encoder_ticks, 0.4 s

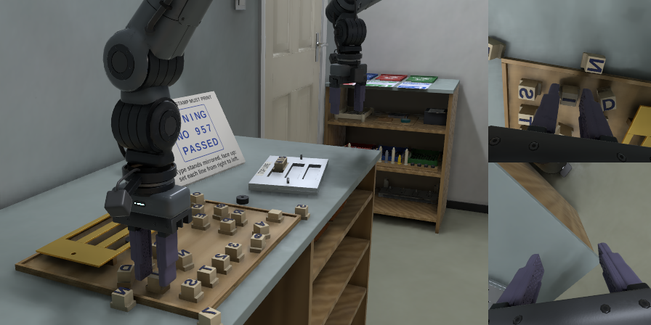R joints 33 70 -72 127 -69 -35 -7, 249 -310 113, 0 0 -100, -59 -81 0, 74. L joints 68 80 -123 83 -35 2 5, 275 602 36, 0 0 -100, 100 -1 0, 29. Torso joints 579. Base. Camera -116 1145 382, 41 -87 -28, -91 -42 -1
2424,2847,1228,3491,1264,1647,1966,74,2820,2960,645,2995,1651,2067,2100,29,579,0,0,2048

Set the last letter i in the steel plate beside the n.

2424,2847,1228,3491,1264,1647,1965,74,2809,2949,643,2984,1664,2071,2104,13,579,0,0,2048
